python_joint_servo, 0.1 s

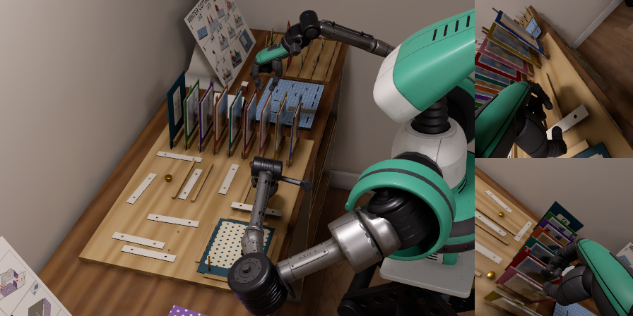R joints 71 68 -45 108 72 -77 23, 540 -292 1045, 2 1 -100, 98 20 2, 15, tips 15 32 125, 24 62 125, 6 61 125, -10 40 67, -21 39 60. L joints 63 38 -73 117 58 -59 -8, 419 -30 860, 18 2 -98, -19 98 -1, 18, tips 17 -24 107, 17 -70 107, 6 -44 74, -10 -40 66, -22 -39 60. Torso joints 238. Base. Camera -58 1115 1923, 35 -72 -60, -90 -44 0
right.servo_j([1.239, 1.184, -0.783, 1.891, 1.250, -1.342, 0.407])
right.gripper.move(0.015)
right.move_thumb(0.015, 0.032, 0.125)
right.move_index(0.024, 0.062, 0.125)
right.move_middle(0.006, 0.061, 0.125)
right.move_ring(-0.010, 0.040, 0.067)
right.move_little(-0.021, 0.039, 0.060)
left.servo_j([1.107, 0.657, -1.270, 2.041, 1.013, -1.025, -0.132])
left.gripper.move(0.018)
left.move_thumb(0.017, -0.024, 0.107)
left.move_index(0.017, -0.070, 0.107)
left.move_middle(0.006, -0.044, 0.074)
left.move_ring(-0.010, -0.040, 0.066)
left.move_little(-0.022, -0.039, 0.060)
torso.move(0.238)
base.move(0.000, 0.000, 0.000)

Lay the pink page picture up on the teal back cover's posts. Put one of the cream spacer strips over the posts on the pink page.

right.servo_j([1.236, 1.185, -0.785, 1.896, 1.242, -1.340, 0.413])
right.move_index(0.023, 0.062, 0.125)
right.move_ring(-0.010, 0.040, 0.066)
left.servo_j([1.105, 0.657, -1.270, 2.041, 1.011, -1.023, -0.129])
left.move_thumb(0.016, -0.023, 0.106)
left.move_middle(0.006, -0.044, 0.075)
left.move_ring(-0.010, -0.041, 0.066)
left.move_little(-0.021, -0.039, 0.059)
